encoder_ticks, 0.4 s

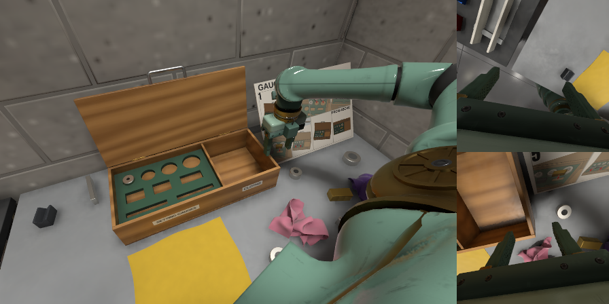R joints 55 88 -66 107 110 -89 65, 362 -484 151, 1 0 -100, -33 -95 -1, 65. L joints 78 66 -62 123 139 -131 104, 377 300 280, -1 0 -100, 0 -100 0, 110. Torso joints 389. Base. Head -42 45. Camera 109 -55 608, 53 -47 -71, -67 -74 0
2679,3046,1296,3267,3302,1031,2790,65,2933,2798,1342,3453,3632,554,3234,110,389,0,0,2048,1569,2559

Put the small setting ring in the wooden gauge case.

2633,3131,1259,3220,3304,1151,2621,65,2933,2797,1341,3452,3632,554,3234,110,389,0,0,2048,1569,2560
